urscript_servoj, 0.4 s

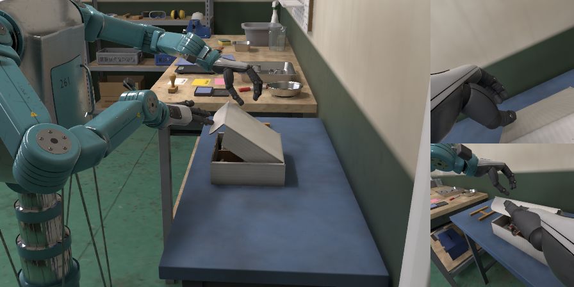R joints 51 40 -71 122 47 -38 70, 370 36 1007, -28 70 -66, 91 42 6, 28, tips 55 104 74, 27 144 97, 7 150 106. L joints 65 54 -70 116 24 -52 83, 563 171 1055, 36 -35 -87, -93 -7 -35, 26, tips 15 -26 124, 21 -67 125, 5 -67 125. Torso joints 365. Base. Camera 582 -1140 1400, -8 94 -34, 100 8 -1
servoj([0.8896, 0.6958, -1.2357, 2.1355, 0.8246, -0.6586, 1.2173]) # right
rq_move(180) # right
set_thumb([0.055, 0.104, 0.074]) # right
set_index([0.027, 0.144, 0.097]) # right
set_middle([0.007, 0.150, 0.106]) # right
servoj([1.1331, 0.9427, -1.2153, 2.0232, 0.4140, -0.9041, 1.4448]) # left
rq_move(186) # left
set_thumb([0.015, -0.026, 0.124]) # left
set_index([0.021, -0.067, 0.125]) # left
set_middle([0.005, -0.067, 0.125]) # left
set_torso([0.365])
set_base([0.000, 0.000, 0.0000])

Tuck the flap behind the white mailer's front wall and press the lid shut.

servoj([0.8852, 0.6816, -1.2646, 2.0525, 0.8612, -0.5973, 1.1568]) # right
rq_move(175) # right
set_index([0.027, 0.143, 0.097]) # right
set_middle([0.001, 0.155, 0.096]) # right
servoj([1.1004, 0.9179, -1.2471, 2.0460, 0.3258, -0.9287, 1.5091]) # left
set_thumb([0.016, -0.026, 0.124]) # left
set_index([0.021, -0.068, 0.125]) # left
set_base([0.000, 0.000, -0.0003])
